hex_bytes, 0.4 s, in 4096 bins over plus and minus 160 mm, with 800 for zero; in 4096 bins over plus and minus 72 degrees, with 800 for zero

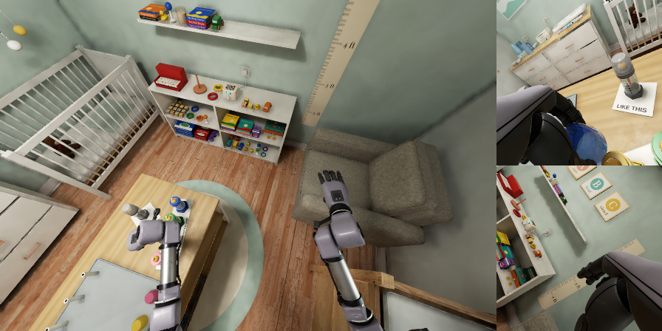R 315 637 248, 30 82 49, -19 -45 87, 96, tips 15 -12 123, 26 105 124, 5 106 125, -16 106 122, -40 102 103. L -438 792 78, 0 100 -1, 99 0 12, 43, tips 15 -16 124, 23 -74 125, 5 -74 125, -12 -42 56, -28 -39 52. Base. Camera 1800, 0 87 49, 100 0 0

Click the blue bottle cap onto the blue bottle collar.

800800800800800800000800800800800800800800800800800800800800800800C729647DA7FE801847B4F800800800800800800800800800800800800800800800800800800
